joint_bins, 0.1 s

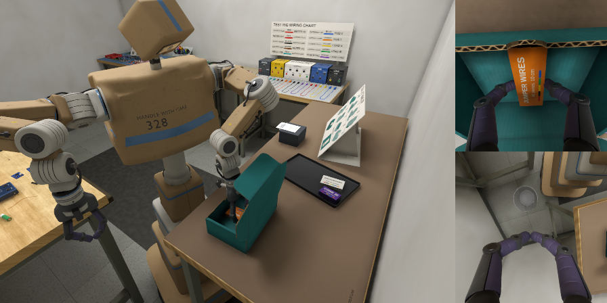R joints 127 58 -124 127 -77 13 65, 310 -364 176, 0 0 -100, 0 100 0, 0, tips 0 -10 143, 0 6 145. L joints 95 -5 -124 92 -62 -8 119, 389 93 28, 22 9 -97, -37 93 1, 44, tips 0 28 146, 0 -32 146. Torso joints 565. Base. Camera 883 -277 719, -70 45 -55, 56 83 -5

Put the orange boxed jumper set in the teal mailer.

127 128 128 128 128 127 128 0 128 134 126 128 120 124 126 128 129 127 128 127 127 60 128 128 128 128 128 128 129 128 128 128
